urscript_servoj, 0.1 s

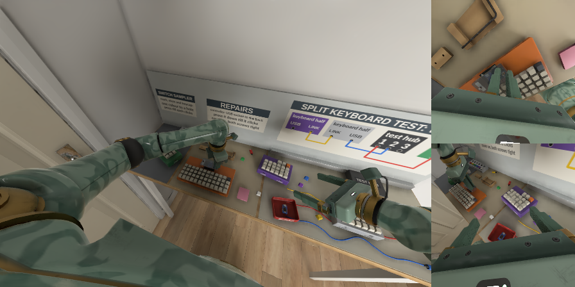R joints 14 59 -28 128 -130 50 -21, 423 -178 173, 51 64 -58, 78 -62 0, 110. L joints 54 28 -65 87 92 -112 -141, 474 157 51, 0 0 -100, -75 -66 0, 13. Torso joints 413. Base. Head 21 47. Camera 117 28 598, 64 24 -73, 36 -93 0
servoj([0.2357, 1.0218, -0.4817, 2.2294, -2.2734, 0.8662, -0.3705]) # right
rq_move(1) # right
servoj([0.9503, 0.4916, -1.1374, 1.5212, 1.6111, -1.9498, -2.4685]) # left
rq_move(224) # left
set_torso([0.413])
set_base([0.000, 0.000, 0.0000])
set_head([0.3634, 0.8207])

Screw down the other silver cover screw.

servoj([0.9557, 0.4981, -1.1489, 1.5255, 1.6143, -1.9382, -1.9976]) # left
rq_move(208) # left
set_base([0.000, 0.000, -0.0001])
set_head([0.3620, 0.8207])
